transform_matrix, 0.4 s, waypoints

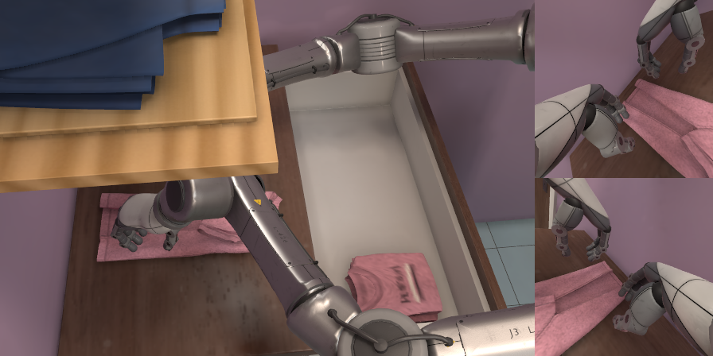R 827 -150 262, 3 6 -100, 87 49 5, 36, tips 14 25 134, 25 77 135, 7 77 135, -11 77 132. L 814 1 254, 0 -3 -100, -96 29 -1, 36, tips 14 -24 134, 25 -77 135, 7 -77 135, -11 -77 132. Base. Camera 598 588 1150, 2 -63 -77, -100 -5 1
right matrix: -0.488 0.872 0.027 0.827 0.872 0.486 0.061 -0.150 0.040 0.053 -0.998 0.262; gripper: 0.036; thumb: 0.014 0.025 0.134; index: 0.025 0.077 0.135; middle: 0.007 0.077 0.135; ring: -0.011 0.077 0.132
left matrix: -0.287 -0.958 -0.005 0.814 -0.957 0.287 -0.034 0.001 0.034 -0.005 -0.999 0.254; gripper: 0.036; thumb: 0.014 -0.024 0.134; index: 0.025 -0.077 0.135; middle: 0.007 -0.077 0.135; ring: -0.011 -0.077 0.132
base: 0.000 0.000 0.000

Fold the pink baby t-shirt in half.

right matrix: -0.471 0.882 0.000 0.849 0.881 0.471 0.045 -0.132 0.040 0.021 -0.999 0.253; index: 0.025 0.077 0.136
left matrix: -0.275 -0.962 0.002 0.827 -0.961 0.274 -0.030 0.001 0.028 -0.010 -1.000 0.252; gripper: 0.037; thumb: 0.015 -0.024 0.134
